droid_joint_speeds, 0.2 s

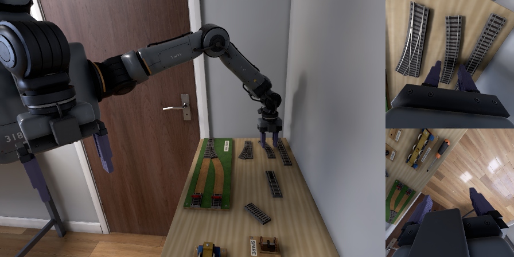R joints 157 2 -134 113 -27 48 -158, 392 -13 318, 0 0 -100, 0 -100 0, 94. L joints 123 54 140 70 14 38 82, 289 773 36, 0 0 -100, 69 73 0, 42. Torso joints 589. Base. Camera 783 -72 522, -71 59 -37, 66 74 -10

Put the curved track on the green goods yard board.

[0.00, 0.00, 0.00, 0.00, 0.00, 0.00, 0.00, 0.00, -0.13, 0.04, 0.12, -0.05, -0.01, -0.03, 0.01, 0.56, -0.001, 0.000, 0.000, 0.00]
